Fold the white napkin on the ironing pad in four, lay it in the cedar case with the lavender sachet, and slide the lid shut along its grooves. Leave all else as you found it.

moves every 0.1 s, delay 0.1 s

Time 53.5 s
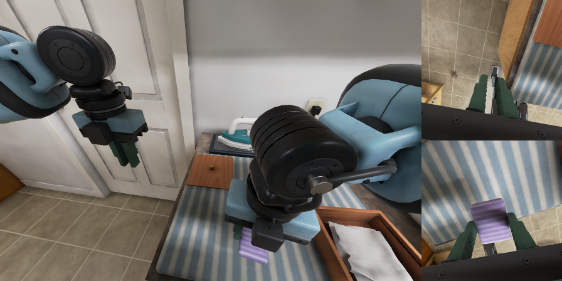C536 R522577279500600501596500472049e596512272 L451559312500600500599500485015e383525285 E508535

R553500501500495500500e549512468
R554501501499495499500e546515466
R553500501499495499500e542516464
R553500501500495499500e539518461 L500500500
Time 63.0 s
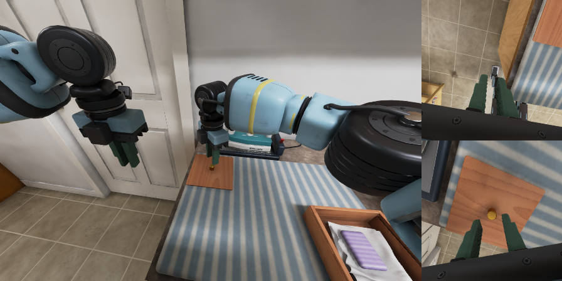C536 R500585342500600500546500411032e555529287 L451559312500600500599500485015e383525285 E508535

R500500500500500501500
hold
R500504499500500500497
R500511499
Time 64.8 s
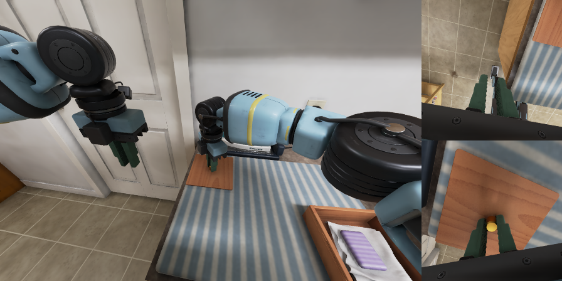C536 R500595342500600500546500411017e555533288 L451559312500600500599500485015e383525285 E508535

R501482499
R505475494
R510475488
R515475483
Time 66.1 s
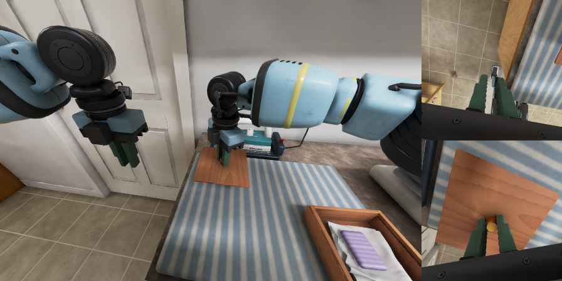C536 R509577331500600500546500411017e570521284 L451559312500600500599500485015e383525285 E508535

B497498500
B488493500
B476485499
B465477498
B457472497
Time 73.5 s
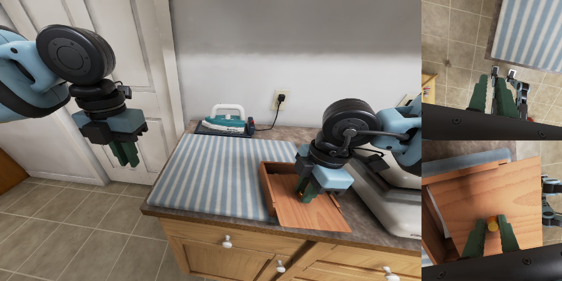C536 R560585308500600500493500400022e619522259 L451559312500600500599500485015e383525285 E508535

R501500519
R501500515
R501500512
hold
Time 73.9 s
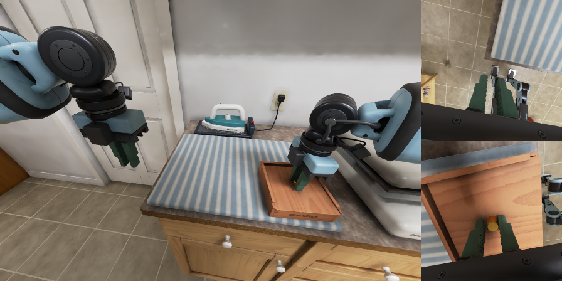C536 R560585317500600500493500400022e615523263 L451559312500600500599500485015e383525285 E508535

R500500502
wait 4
R500500501
hold
hold
hold
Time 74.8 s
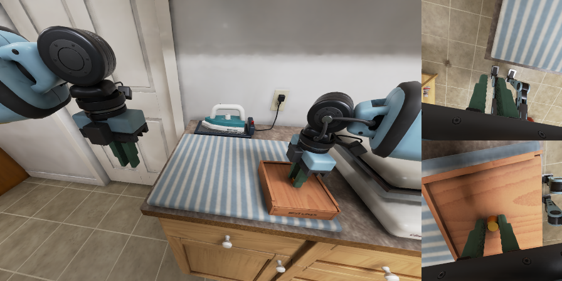C536 R561585319500600500493500400022e615523264 L451559312500600500599500485015e383525285 E508535

R500500500500501500512
hold
hold
hold
R500494500
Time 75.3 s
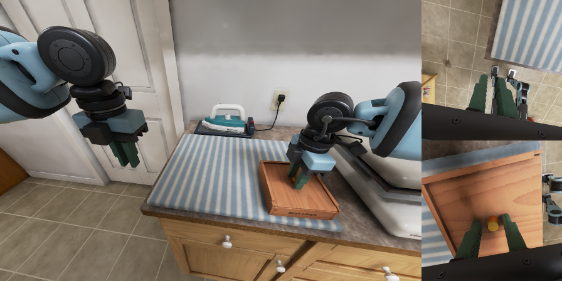C536 R561585319500600500492500400034e615523263 L451559312500600500599500485015e383525285 E508535

R500483500
R499472498500500500506
R499464494
R498461487e500479489
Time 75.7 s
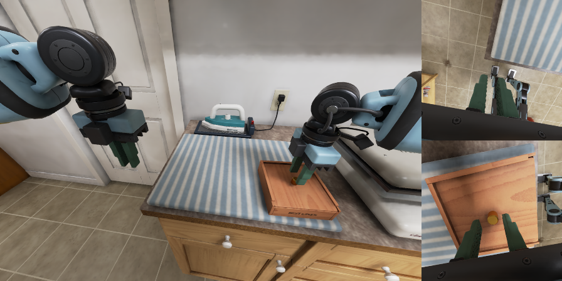C536 R561578319500600500492500400039e614520263 L451559312500600500599500485015e383525285 E508535

R497462478e503479485
R496467476
R497476481
R499486489
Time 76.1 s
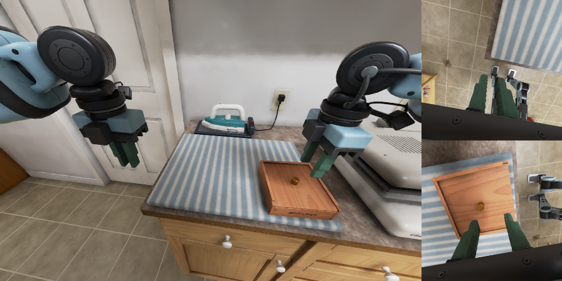C536 R559562311500600500492500400040e616512257 L451559312500600500599500485015e383525285 E508535

R499495495500499500500
R500499499
hold
hold
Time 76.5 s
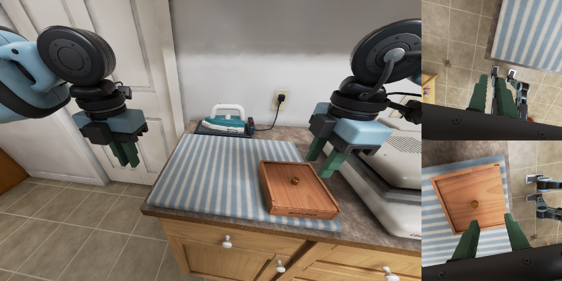C536 R559559307500600500493500400040e616511255 L451559312500600500599500485015e383525285 E508535

hold
hold
hold
hold
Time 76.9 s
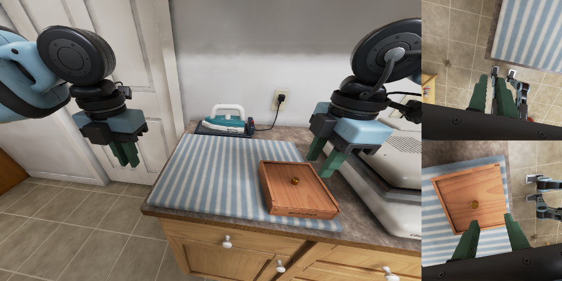C536 R559558308500600500493500400040e616511255 L451559312500600500599500485015e383525285 E508535

hold
hold
hold
hold
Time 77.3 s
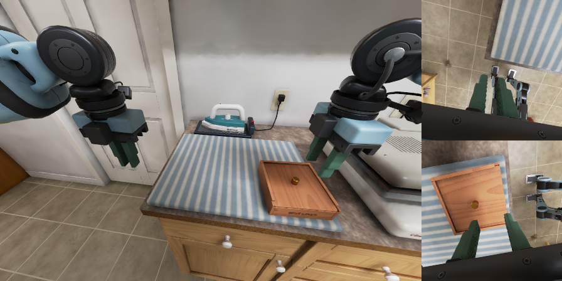C536 R559559308500600500493500400040e616511256 L451559312500600500599500485015e383525285 E508535

done
